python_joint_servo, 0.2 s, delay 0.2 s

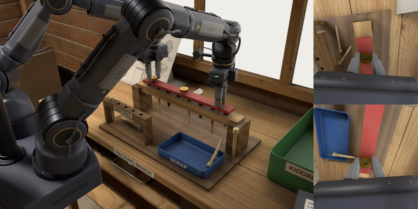R joints 21 31 12 76 -27 71 -107, 523 -376 1018, 0 0 -100, 97 24 0, 29. L joints -43 57 -18 62 -2 73 110, 523 -75 1018, 0 0 -100, 98 -21 0, 29. Torso joints 541. Base. Camera -239 -841 1492, 62 62 -48, 69 -72 -4
right.servo_j([0.370, 0.546, 0.207, 1.319, -0.472, 1.245, -1.866])
right.gripper.move(0.029)
left.servo_j([-0.749, 0.987, -0.316, 1.087, -0.036, 1.274, 1.922])
left.gripper.move(0.029)
torso.move(0.541)
base.move(0.000, 0.000, 0.000)

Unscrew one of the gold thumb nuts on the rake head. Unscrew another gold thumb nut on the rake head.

right.servo_j([0.451, 0.555, 0.334, 1.324, -0.543, 1.260, -2.526])
right.gripper.move(0.040)
left.servo_j([-0.810, 1.005, -0.444, 1.090, 0.075, 1.274, 2.567])
left.gripper.move(0.040)
